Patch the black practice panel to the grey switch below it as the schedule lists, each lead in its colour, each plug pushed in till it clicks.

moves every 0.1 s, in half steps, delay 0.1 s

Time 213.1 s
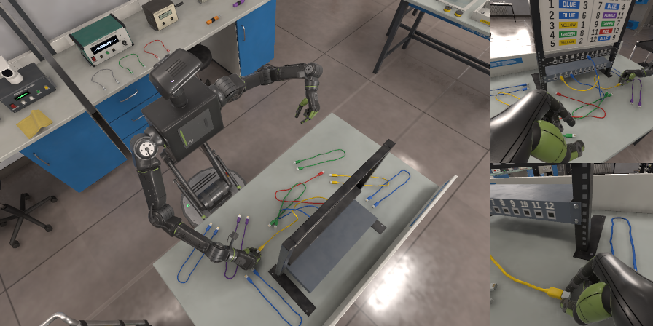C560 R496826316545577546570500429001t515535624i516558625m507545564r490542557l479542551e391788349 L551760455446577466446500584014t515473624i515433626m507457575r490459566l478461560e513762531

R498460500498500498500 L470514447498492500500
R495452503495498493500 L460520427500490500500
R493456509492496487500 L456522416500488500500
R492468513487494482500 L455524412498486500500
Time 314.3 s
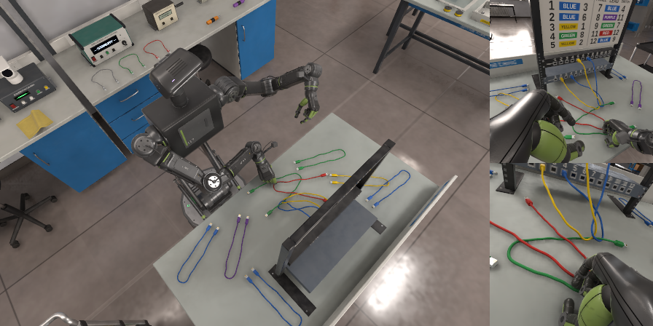C560 R521831415532594510527501404009t518530607i518564608m507543574r490540566l479539559e445774380 L551759456446576465446500584014t515473624i515433626m506457574r490459566l478460559e515773520

R498470498500500498500e496506501
R503456496501504494500e493510503
R509446491501510490500e493512505
R520442485503514482500e499506506
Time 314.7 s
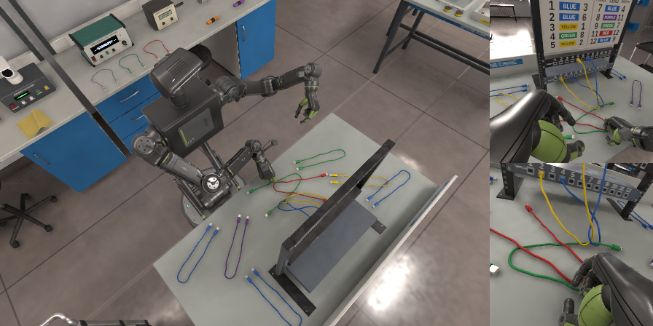C560 R522824414535593509525500403009t518530607i518564608m507543574r490540566l479539560e444775380 L551759456446576465446500584014t515473624i515433626m506457574r490459566l478460559e515773520

R527444480502518476500e504496503
R530444476502522472500e510488503
R532444477504522472500e514482502
R530448478504520472500e518474501
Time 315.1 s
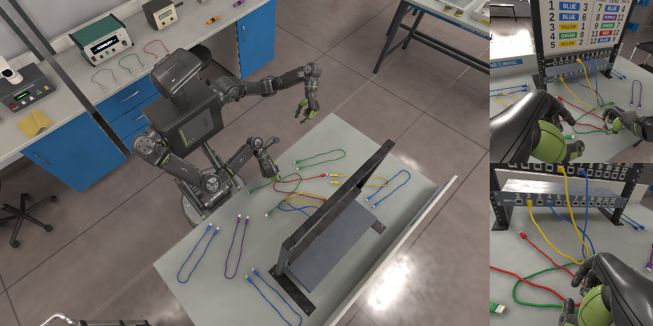C560 R529812409552585505511499401009t518530607i518564608m507543574r490540566l479539560e445773380 L551759456446576465446500584014t515473624i515433626m506457574r490459566l478460559e515773520

R523456481501518478500e518472499
R516470488500512484500e516476500
R507482495501506492500e510484501
R500490498501502496500
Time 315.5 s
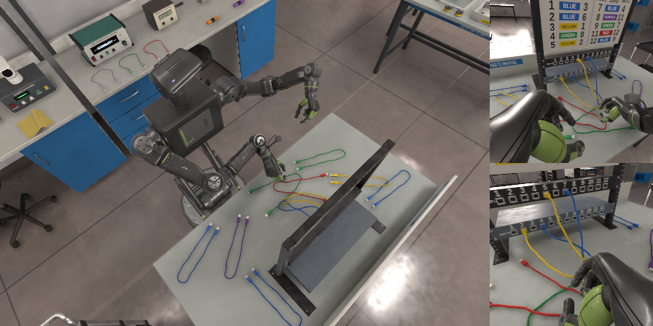C560 R534804406564577500500500400009t518530607i518564608m507543574r490540566l479539560e448768379 L551759456446576465446500584014t515473624i515433626m506457574r490459566l478460559e515773520

hold
hold
R498498500
Rt500499501i500501502
Rt500493509i498509511
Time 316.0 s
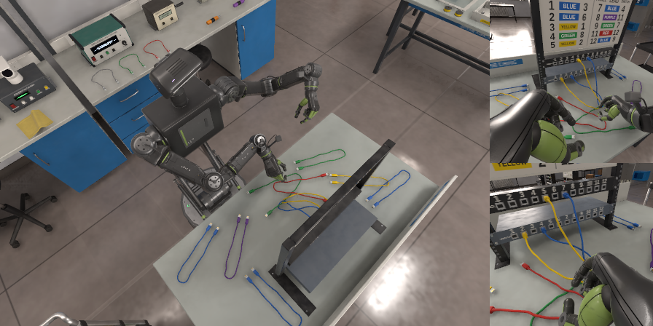C560 R534804405564576500500500400010t518530607i517565608m507543574r490540566l479539560e448768379 L551759456446576465446500584014t515473624i515433626m506457574r490459566l478460559e515773520

Rt501482517i497524517
Rt500469516i498533513
Rt498468508i500527505
Rt498477501
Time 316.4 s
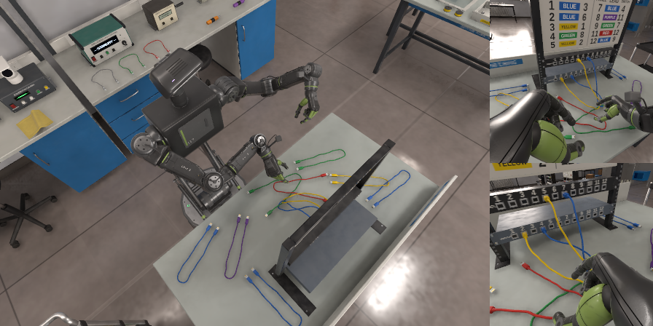C560 R534804405564576500500500400055t518501625i515598625m507543574r490540566l479539560e448768379 L551759456446576465446500584014t515473624i515433626m506457574r490459566l478460559e515773520

Rt498488499i501508499
Rt498494499
Rt499498499i500503499
hold
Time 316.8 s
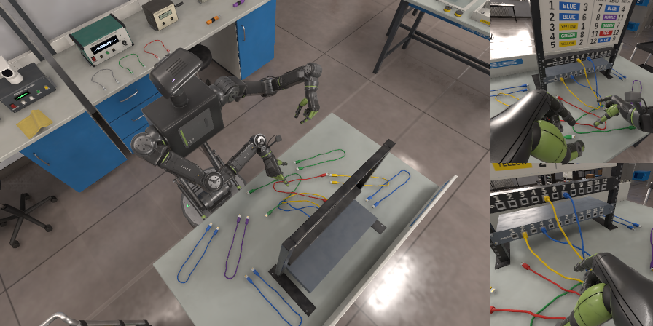C560 R534804405564576500500500400071t515489623i516605624m507543574r490540566l479539560e448768379 L551759456446576465446500584014t515473624i515433626m506457574r490459566l478460559e515773520

hold
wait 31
R496498499
R494498499 B500501500
R492498497 B500502500
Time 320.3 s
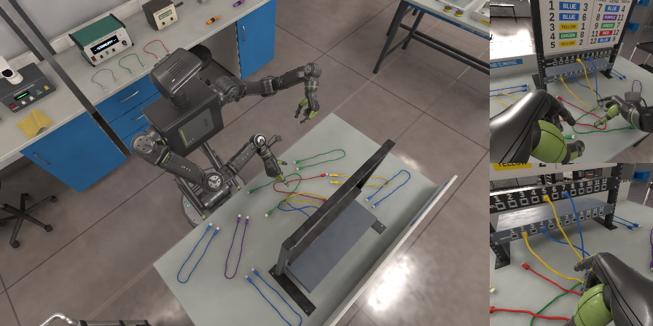C560 R534804405564576500500500400072t515488623i515606623m507543574r490540566l479539560e448768379 L551759456446576465446500584014t515473624i515433626m506457574r490459566l478460559e515773520

R492498497 B500504500
R491498495 B501505500
R489498494 B501505501
R487498490 B501506501
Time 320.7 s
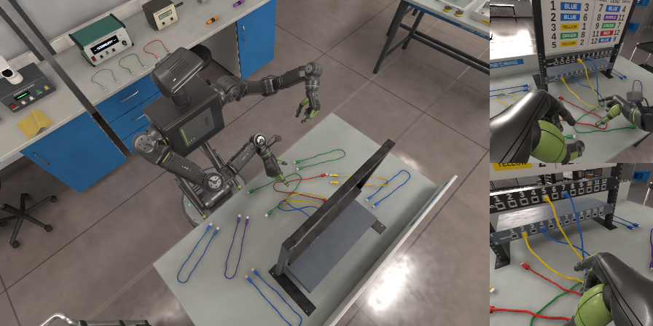C560 R534804406564576500500500400072t515488623i515606623m507543574r490540566l479539560e449769378 L552759457446576465446500584014t515473624i515433626m506457574r490459566l478460559e517773521

R485496490 B501507500
R483496491 B501508500
R483498489 B501509501
R482498487 B501510501
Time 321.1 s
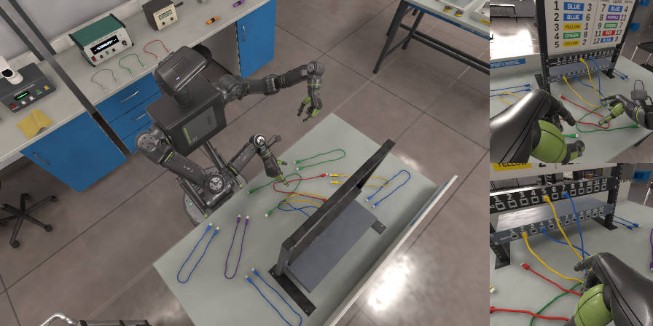C560 R534804405565576500500500400072t515488623i515606623m507543574r490540566l479539560e450770377 L555759459446576465446500584014t515473624i515433626m506457574r490459566l478460559e519773523

R480498487 B501510500
R478498485500502500500 B501511500
R476498484e493498483 B501512501
R476498484 B502513501
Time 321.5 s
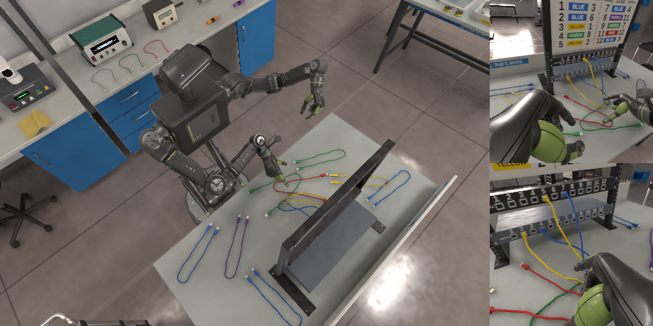C560 R534804405564576500499500400072t515488623i515606623m507543574r490540566l479539560e451771376 L559759462446576465446500584014t515473624i515433626m506457574r490459566l478460559e523773527

R476498484 B502514501
R475498480 B502514501
R473498480 B502514501
R470498481 B502515501
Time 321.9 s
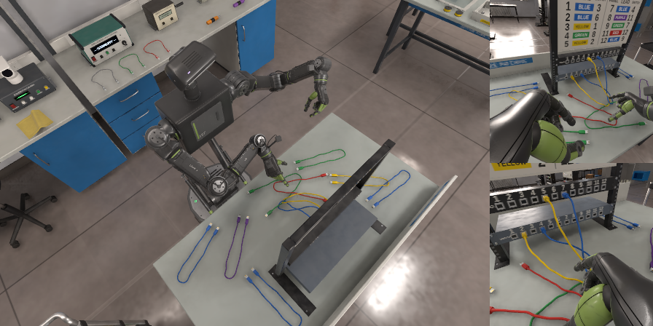C560 R534804405564576500500500400072t515488623i515606623m507543574r490540566l479539560e453771374 L564759466446576465446500584014t515473624i515433626m506457574r490459566l478460559e528773530

R471498479 B501516501
R473498480e485498478 B501516501
R470498481e485496478 B502516501
R469498479 B502517501
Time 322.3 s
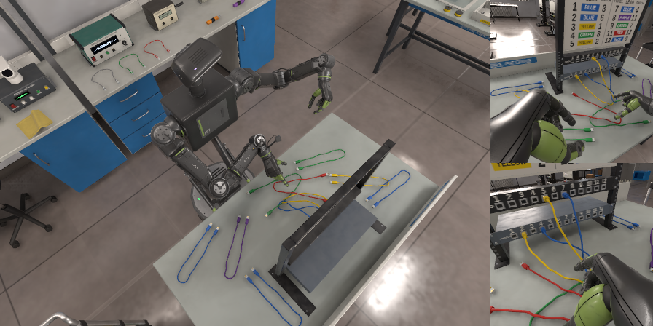C560 R534804405564576500500500400072t515488623i515606623m507543574r490540566l479539560e454772373 L569759471446576464446501584014t515473624i515433626m506457574r490459566l478460559e533773535

R469498477 B502517501
R469498477500502500500 B502517501
R469498479 B502517501
R469498477 B502517501
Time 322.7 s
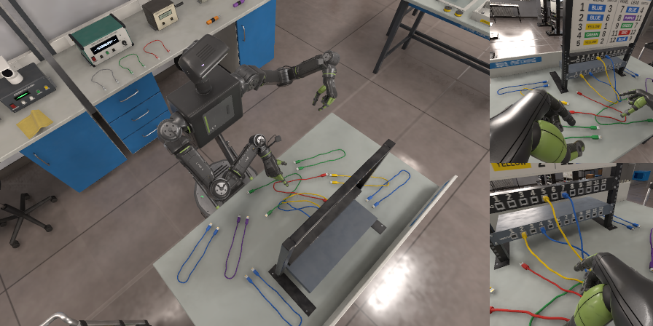C560 R534804405564577500500500400072t515488623i515606623m507543574r490540566l479539560e455773373 L575759476446576464445500584014t515473624i515433626m506457574r490459566l478460559e539773539

R469498479e479496477 B502517501
R469498477 B502517501
R471498477 B502517501
R469498479 B502517501
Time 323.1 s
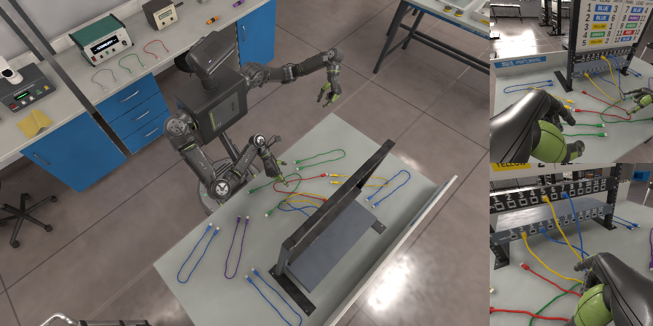C560 R534804405564576500500500400072t515488623i515606623m507543574r490540566l479539560e456772372 L581759480446576464445500584014t515473624i515433626m506457574r490459566l478460559e545773544

R469498479 B502517501
R471498479 B502517501
R473498480e479494481 B502516501
R471498479e480492483 B502516500
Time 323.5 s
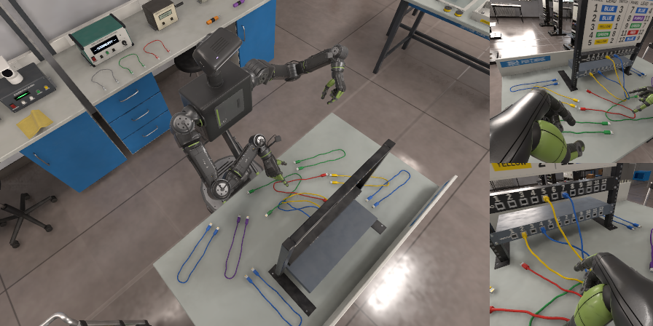C560 R534804405564576500500500400072t515488623i515606623m507543574r490540566l479539560e456772372 L587759485446576464445500583014t515473624i515433626m506457574r490459566l478460559e550773549

R471498479e478494485 B502515500
R472498482500502500500e478496487 B502515501
R474498482 B502514501
R474498482 B502514501
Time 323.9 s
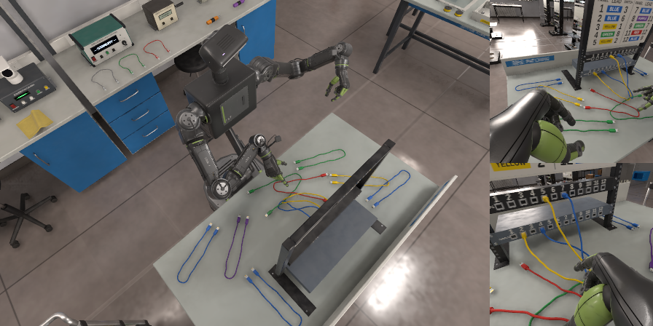C560 R534803405564577500499500400072t515488623i515606623m507543574r490540566l479539560e456771372 L593759489446576464445500583014t515473624i515433626m506457574r490459566l478460559e555772553

R476498484 B501513501
R478498485 B501512501
R478498485 B501511500
R480498487 B502511500
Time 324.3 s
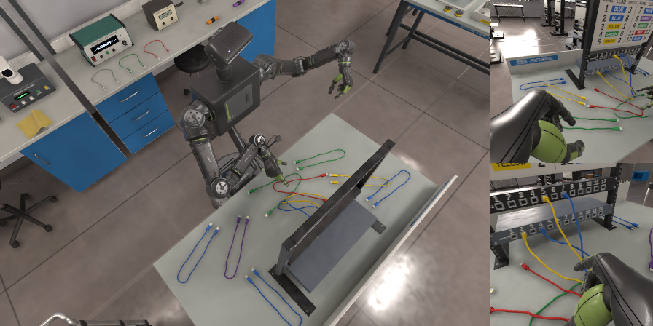C560 R534803405564577500500500400072t515488623i515606623m507543574r490540566l479539560e455770372 L597759493446576464444500583014t515473624i515433626m506457574r490459566l478460559e559772556

R482498487 B502510501
R483498489e487492490 B501509501
R483498489e489492490 B501508501
R485498492 B501507500
